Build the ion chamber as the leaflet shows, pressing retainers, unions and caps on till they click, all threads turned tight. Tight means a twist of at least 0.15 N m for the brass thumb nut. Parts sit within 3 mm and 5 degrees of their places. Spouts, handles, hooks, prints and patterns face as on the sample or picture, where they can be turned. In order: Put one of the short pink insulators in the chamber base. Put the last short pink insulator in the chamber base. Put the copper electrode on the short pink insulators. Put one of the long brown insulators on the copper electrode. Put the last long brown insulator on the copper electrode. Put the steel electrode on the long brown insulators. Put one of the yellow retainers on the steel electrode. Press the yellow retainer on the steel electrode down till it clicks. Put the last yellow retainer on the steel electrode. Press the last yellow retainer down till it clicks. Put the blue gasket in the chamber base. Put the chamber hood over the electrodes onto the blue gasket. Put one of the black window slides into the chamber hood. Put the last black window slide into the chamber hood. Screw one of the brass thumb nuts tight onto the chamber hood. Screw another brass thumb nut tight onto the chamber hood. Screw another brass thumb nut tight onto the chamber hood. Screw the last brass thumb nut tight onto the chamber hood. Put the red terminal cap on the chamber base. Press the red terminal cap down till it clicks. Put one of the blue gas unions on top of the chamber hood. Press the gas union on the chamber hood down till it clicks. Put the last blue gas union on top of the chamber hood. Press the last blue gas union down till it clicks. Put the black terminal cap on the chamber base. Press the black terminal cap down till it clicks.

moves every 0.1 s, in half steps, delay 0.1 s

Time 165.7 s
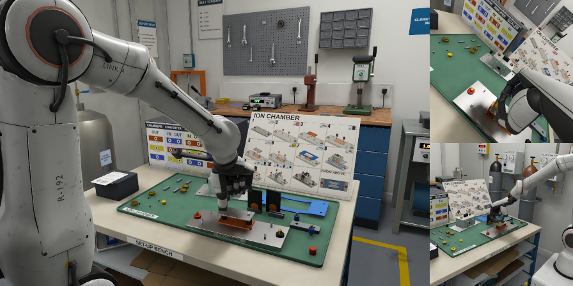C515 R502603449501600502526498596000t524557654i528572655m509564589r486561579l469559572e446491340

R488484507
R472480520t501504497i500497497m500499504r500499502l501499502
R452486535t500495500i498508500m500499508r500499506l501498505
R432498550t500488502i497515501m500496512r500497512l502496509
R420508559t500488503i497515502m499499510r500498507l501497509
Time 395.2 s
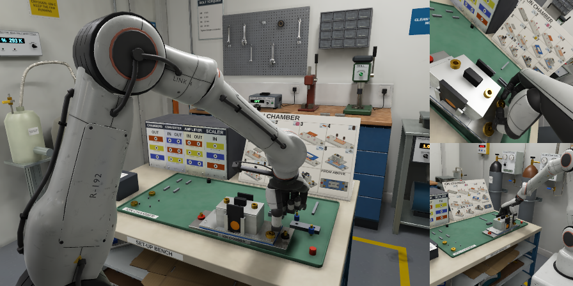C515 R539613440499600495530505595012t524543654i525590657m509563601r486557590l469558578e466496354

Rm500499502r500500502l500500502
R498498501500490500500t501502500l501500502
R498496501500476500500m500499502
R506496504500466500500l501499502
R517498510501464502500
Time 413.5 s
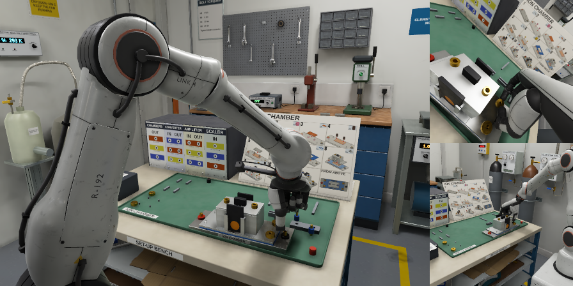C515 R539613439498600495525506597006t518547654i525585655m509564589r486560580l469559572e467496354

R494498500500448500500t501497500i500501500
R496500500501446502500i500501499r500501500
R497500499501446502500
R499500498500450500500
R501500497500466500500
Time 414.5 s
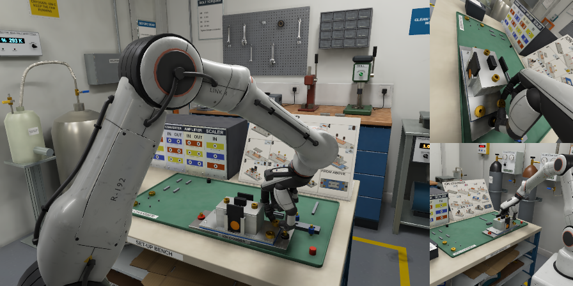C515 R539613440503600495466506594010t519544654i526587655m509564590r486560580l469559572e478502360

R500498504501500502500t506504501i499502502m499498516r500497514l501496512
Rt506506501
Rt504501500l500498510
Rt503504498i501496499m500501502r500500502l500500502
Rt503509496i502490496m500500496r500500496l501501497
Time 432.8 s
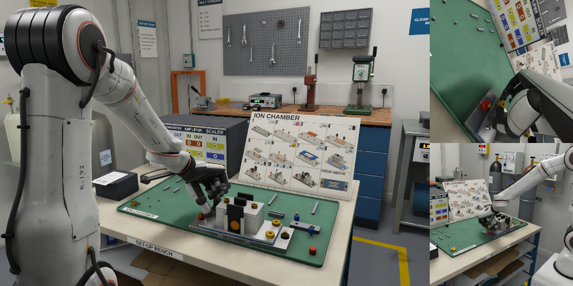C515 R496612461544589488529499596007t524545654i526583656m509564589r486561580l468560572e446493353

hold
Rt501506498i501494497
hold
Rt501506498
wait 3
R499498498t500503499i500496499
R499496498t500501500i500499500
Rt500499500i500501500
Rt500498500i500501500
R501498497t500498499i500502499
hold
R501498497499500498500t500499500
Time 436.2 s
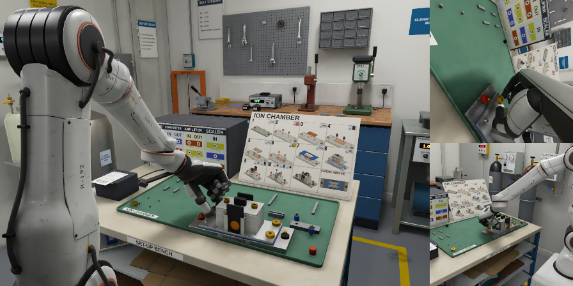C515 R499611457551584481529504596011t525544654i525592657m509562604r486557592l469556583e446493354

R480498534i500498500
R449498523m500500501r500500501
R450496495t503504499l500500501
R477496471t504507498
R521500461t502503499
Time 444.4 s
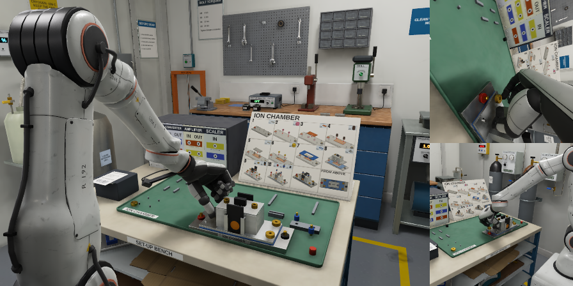C515 R500611458551584481529504596010t525544655i525590657m509562605r486557594l470556585e446493355

R449498523i500499500
R450498495i500501500
R477498471t504505498
R521498463t501502499
R554498473
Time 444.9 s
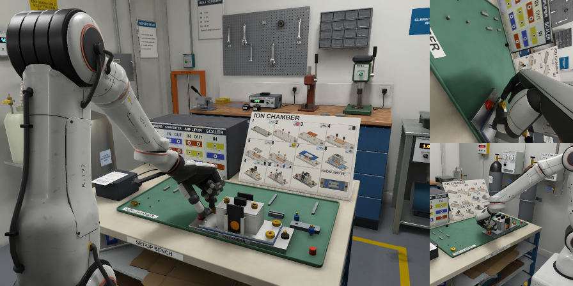C515 R492611459551584481529504596011t525544654i525592657m509562605r486557594l470556585e445493356

R551500498t499500500i500495499
R523500525
R480498534
R449498523i500500499
R452498494t503503499i500501500
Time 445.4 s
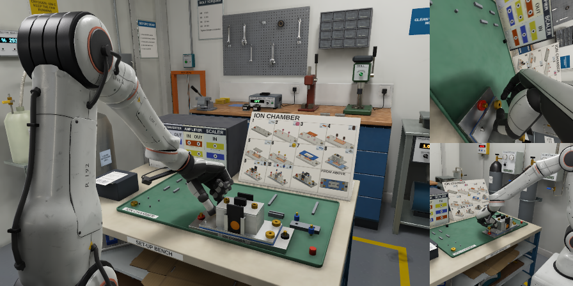C515 R497611462551584480529505595014t520540655i525589657m509562605r486557594l470556585e446494358

R476500469t505505499
R521500461t502501500
R549498473
R533502495t499500500i500495499
R501502513t499500500i500494499
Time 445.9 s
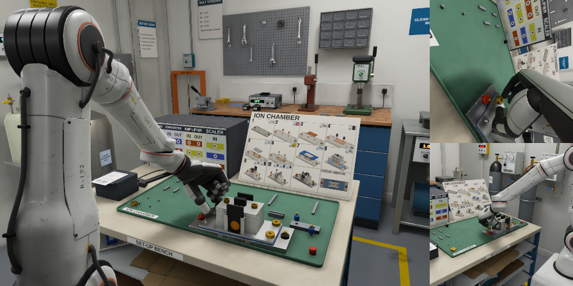C515 R498611457551584481529504596012t525544655i524593657m509562605r486557594l470556585e445493354

R486498514i500495499
R492498506
Ri500499500
hold
Ri500501500
hold
R504498498
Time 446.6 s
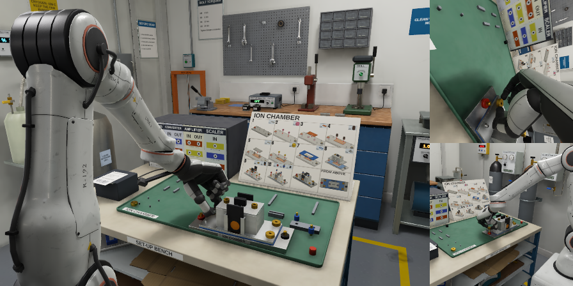C515 R496611460551584481529504596010t524544655i525589657m509562605r486557594l470556585e446494356

R516498502
R521498504
R496498510
R466498512
R464500496
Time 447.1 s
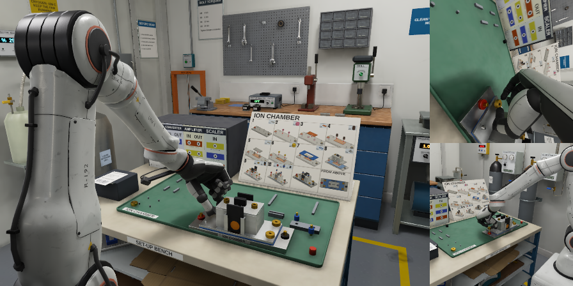C515 R497611461551584480529504596012t523542655i525589657m509562605r486557594l470556585e446494357

R484500476t503503499
R516500472t501501500
R540498481
R538502497
R517502515500502500500i500497499
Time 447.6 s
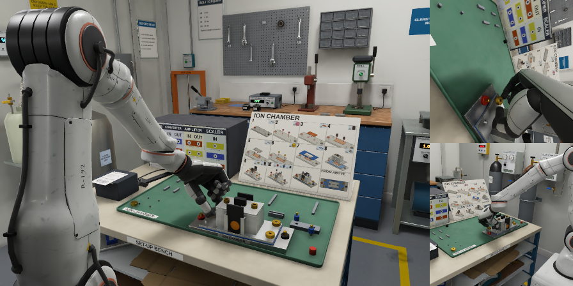C515 R498611458551584481529504596011t525544655i525591657m509562605r486557594l470556585e446493355

R484498524
R462496518
R462498498t501502499
R483500479t502503498i500500501
R516500472t501501499i500500501
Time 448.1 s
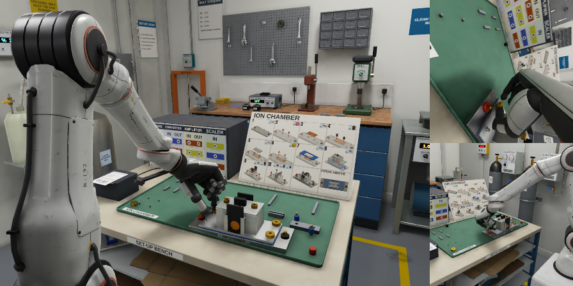C515 R493611461551584481530504595011t524544655i525589656m509562605r486557594l470556585e445494357

R539498479i500501500
R538500497i500498499
R519500516
R486498523
R461498516
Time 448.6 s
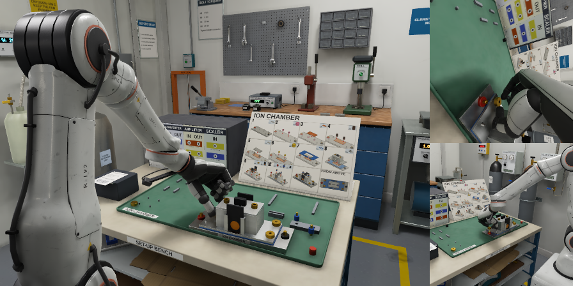C515 R499611460551584480530504595011t524543655i525590657m509562605r486557594l470556585e446494357

R462498496t501502500
R483500479
R517500473
R540498481
R538500497
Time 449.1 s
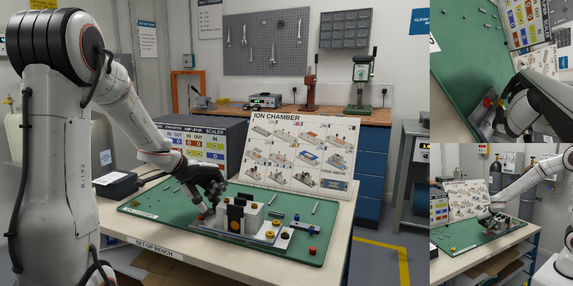C515 R496611458552584481529504596011t525544655i524591657m509562605r486557594l470556585e445493355

R519502514i500497499
R486500523
R462498518i500499500
R462496498
R483498479
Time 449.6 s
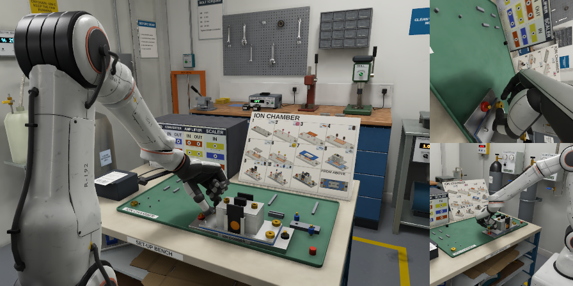C515 R494611462551584481530504595012t524542655i525589657m509562605r486557594l470556585e446494358

R516500472
R540500481
R538500497i500498499
R519500514
R486498523
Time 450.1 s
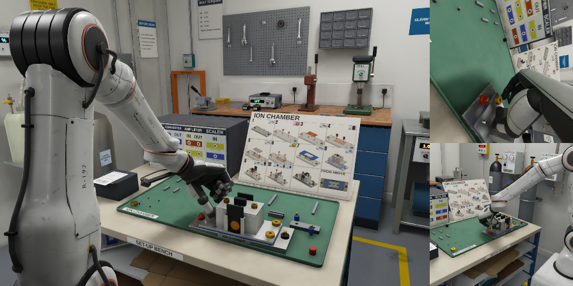C515 R499611459551584481529504595010t525544655i525590657m509562605r486557594l470556585e446493355

R461498516
R462498498
R483498479
R517500473
R540498481
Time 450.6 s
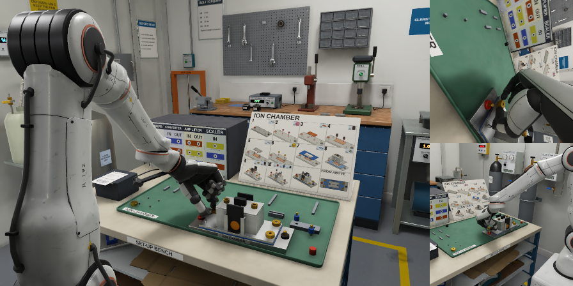C515 R493611459552584481529504596011t525544655i524591657m509562605r486557594l470556585e445493356

R540500497
R519500514
R484500524
R462498518
R464498497
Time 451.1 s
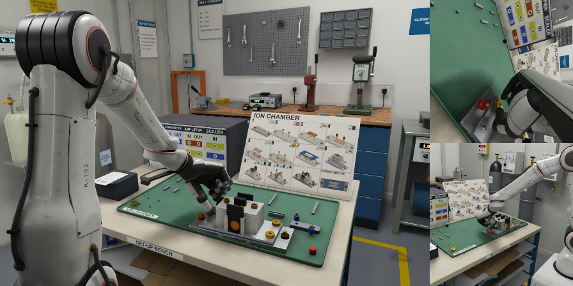C515 R497611461551584480530504595013t523541656i525590656m509562605r486557594l470556585e446494358

R483498479t502503499
R516500472
R539498479
R526500494
R497502508
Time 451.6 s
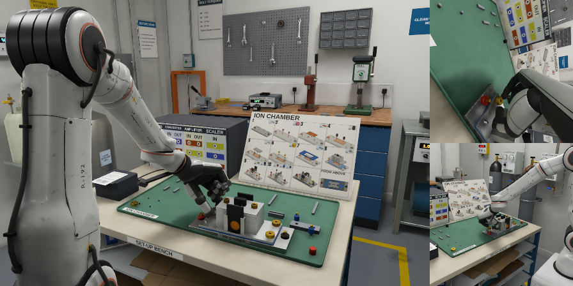C515 R498611458551584481530504595011t525544655i524591657m509562605r486557594l470556585e446493355

R488500512i500497500
hold
Ri500499500
Rt499499500i500501500
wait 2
R514498503
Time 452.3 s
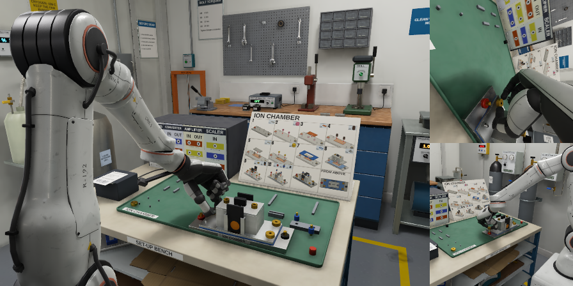C515 R496611460551584480530504595010t524544655i525589657m509562605r486557594l470556585e446494356

R522498506
R496500510
R465500510
R464500496500498500500t502502500
R485500478t502503500
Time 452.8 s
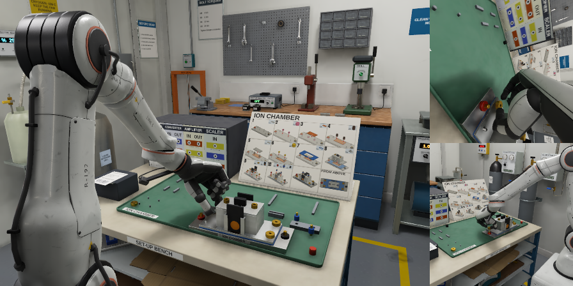C515 R495611461551584480530504595013t523542655i525590657m509562605r486557594l470556585e446494358

R517500473t501501500
R537498480501498502500
R522500495501488502500i500498499
R497502508500476500500i500497499
R489504509500470500500i500497499
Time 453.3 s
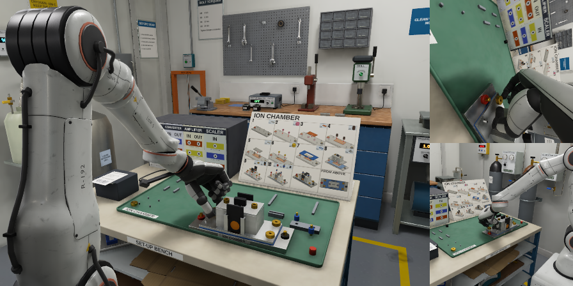C515 R498611458551584483525504597011t525544655i525591657m509562605r486557594l470556585e446493354

R494506502500470500500
R501502497502480499500i500499500
Ri500500501
Ri500501501
hold
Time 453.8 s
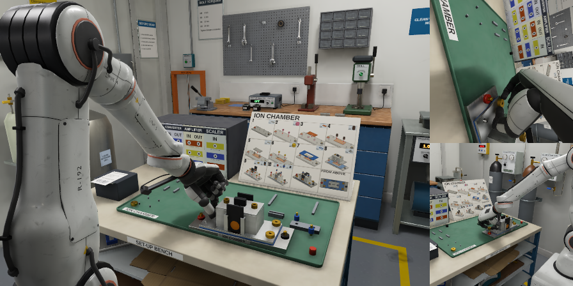C515 R496612460555583494505504600010t525544655i525589656m509562605r486557594l470556585e446492351

hold
R502500499498500501500
R503498503t500503500i500498501
Rt499505500i500495501
Rt499500500
Rt500500499i501494499
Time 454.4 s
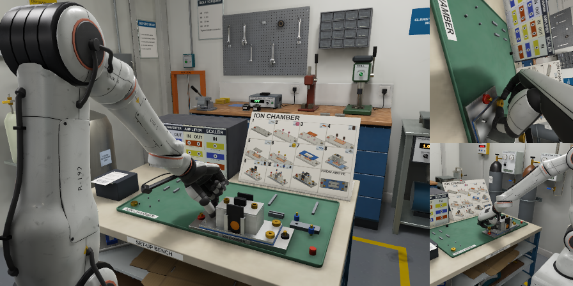C515 R496612461554584494505505600009t525545655i525587657m509562605r486557594l470556585e446492351

Rt500503498i501497498
Rt501511496i502492496m500500497r500501497l501500497
R501498497t501517493i502487493m500499495r500500496
Rt501517493i502486493r500500496l501501496
R500498500500502500500i503485492m500500495r500500496l501501496
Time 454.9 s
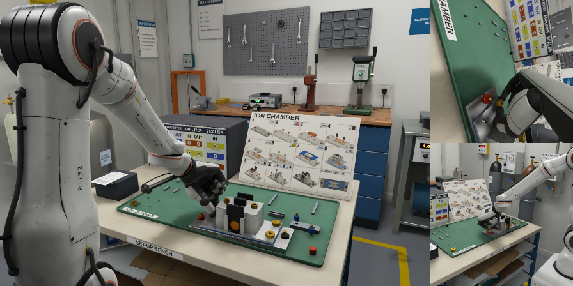C515 R497612461554584493505505600006t525546654i526584656m509562602r486557591l470556582e446492351

R500498500500512500500m500500495r500500496
R500498500500522500500r500500496l500501497
R500498500500526500500t502516493m500500496r499501496l500501497
R500498500500528500500m500500496r499501496l500501497
R502498499500528500500
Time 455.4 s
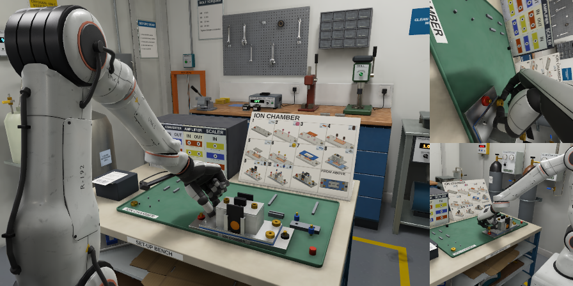C515 R497612460553584486518505598005t523546655i526584656m509561595r486557585l470558577e446493354

R502498499500528500500m500501497r500501497l500501497
R502498499500528500500
R504498498499528498500t505516493i502486493m500502498r500502498l500501498
R504498498499528498500
R502500499500528500500m500501498r499502498
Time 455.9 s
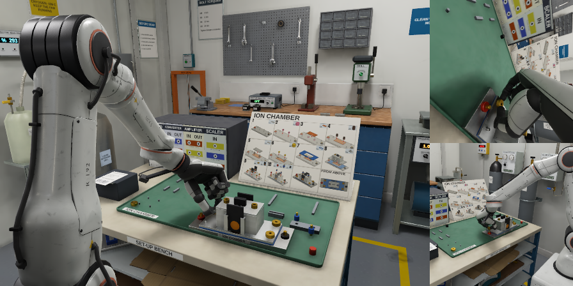C515 R496612460547584473543504590005t522546655i527584656m509563591r486559581l469559573e446495361

R504500498500528500500
R504500498498528501500
R501500497497518499500
R501502497
Rt507516493r500501499
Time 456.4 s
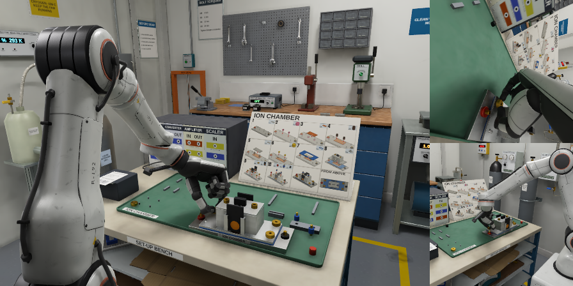C515 R496611459539584463562505578005t521547654i527583656m509564589r485560580l469560573e446497368

hold
Rt506512495i501489495r500501500
R501500497t502504499i500496499r500499500
R501498497500496500500t500499500i500501500
R500500496502478499500t500498500
R499502492502458499500t500498500i500502500
R499500492502446499500t500498500i500503500
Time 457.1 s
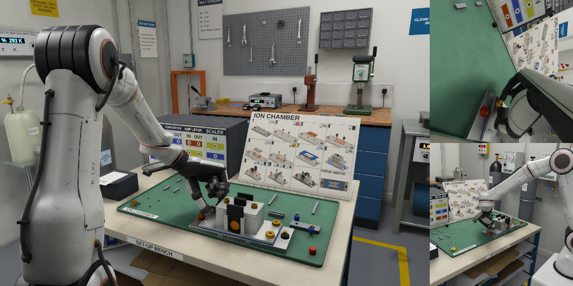C515 R496611460542584466557505582008t521545654i527584656m509564589r486560580l469559573e446497366

R500500494502444499500t500498500
R500500494503444501500t500499500i500502500
R498500494501448502500i500501500
R498500496501466502500
hold
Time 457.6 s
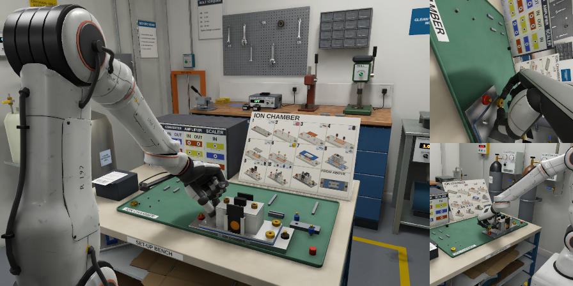C515 R497612460555583490511505599012t520543654i527588657m509564589r486560580l469559573e446493352

Ri500499499
hold
hold
R500498500500498500500i500499500
R501498502t504504500i498501500m499498517r500497514l501496512
R501498502t504506500i498501501r501497514
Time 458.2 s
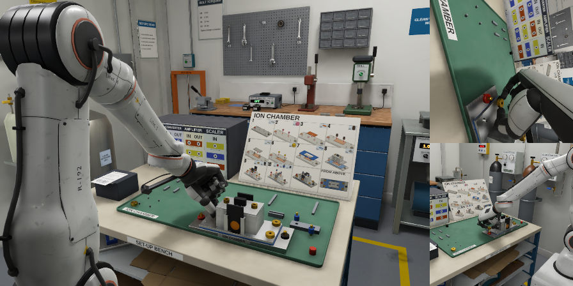C515 R497612460555584494505504600011t520543654i526588656m509564589r486560580l469559573e446492351

Rt503500500r500499511
Rt503505498i501494498m500501501r500501501l501500501
Rt503511495i502488495m500500496r499500496l501501496
Rt503516493i503485493m500500495r500500496
R498500501500502500500m500500495r500500496l501501496
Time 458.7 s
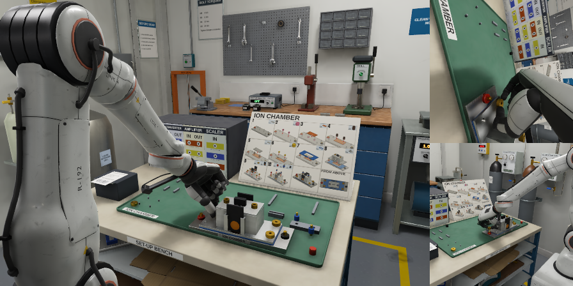C515 R497612460555584494504504600007t523545654i525586655m509562603r486557592l470556583e446492351

R498500501500512500500t503516494i502487494m500500496r500501496l501501497
R498500501500522500500m500500496r500501496l501501497
R498500501500526500500m500500496r500501496l500501497
R500500500500528500500m500500496r500501496l500501497
R500500500500528500500t504516493m500500496r499501496l500501497
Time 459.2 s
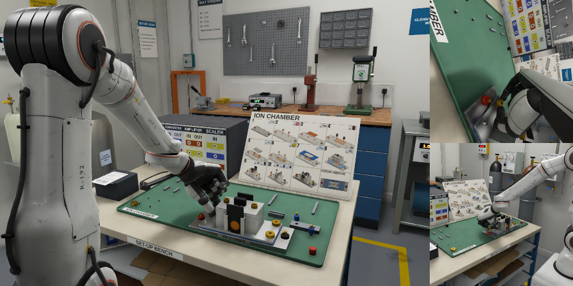C515 R497612460553584487517504598005t522546654i525584655m509562595r486558585l470558577e446493354

R500500500502528499500i502488495m500501496r499501496l500501497
R500500500501528497500
R500500500499530498500i502489495m500502498r500502498l500501498
R503500501500530500500
R502500499500528500500
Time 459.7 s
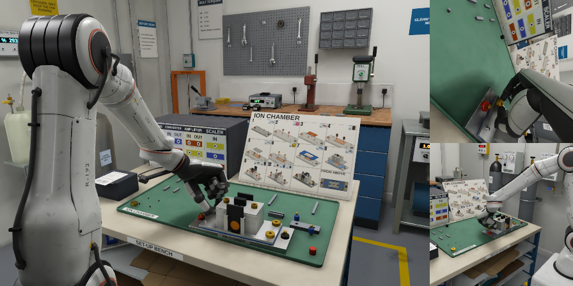C515 R496612460547584474542504590005t520547654i526584655m509563590r486559580l469559573e446495361

R502500499499528498500
R502502499499526498500
R501502497500518500500t508515493m500500499r499501499
hold
hold
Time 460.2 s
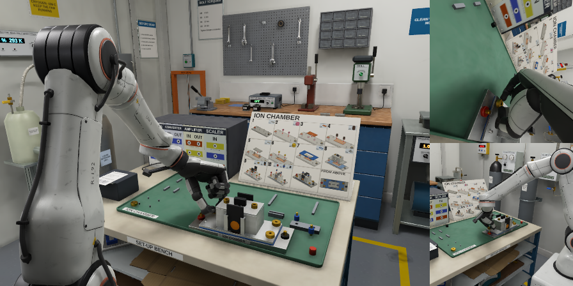C515 R496611459540584465561504579005t519548654i526583655m509564589r486560579l469560572e446497367

hold
R501500497t504508497i501495498
R501500497499498498500t499500500i500499500
R498500496499480498500t500499500i500501500
R498502494499458498500t500498500i500502500
R500500494500448500500t501498500i500503500
